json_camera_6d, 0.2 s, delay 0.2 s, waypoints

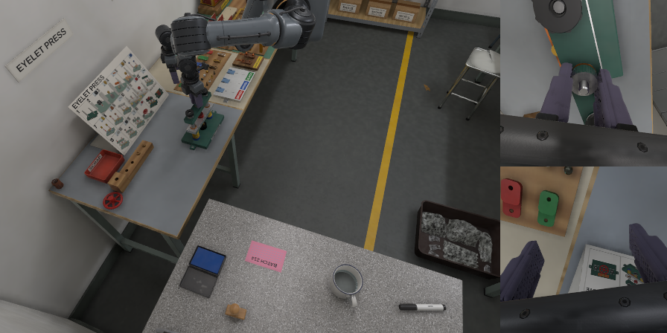R -362 -454 1514, 4 56 83, 12 82 -56, 94. L -230 -278 1333, 4 56 83, 69 58 -43, 27. Base. Camera 1919, -4 -56 -83
{"right": {"position": [-0.362, -0.454, 1.514], "rotation": [0.992, -0.123, 0.041, 0.125, 0.818, -0.562], "gripper": 0.094}, "left": {"position": [-0.230, -0.278, 1.333], "rotation": [0.723, -0.586, 0.367, 0.690, 0.583, -0.429], "gripper": 0.027}, "base": [0.000, 0.000, 0.000]}

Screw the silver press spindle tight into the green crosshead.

{"right": {"position": [-0.363, -0.455, 1.514], "rotation": [0.992, -0.123, 0.041, 0.125, 0.818, -0.561], "gripper": 0.094}, "left": {"position": [-0.230, -0.278, 1.333], "rotation": [0.799, -0.512, 0.314, 0.600, 0.648, -0.469], "gripper": 0.037}, "base": [0.000, 0.000, 0.000]}
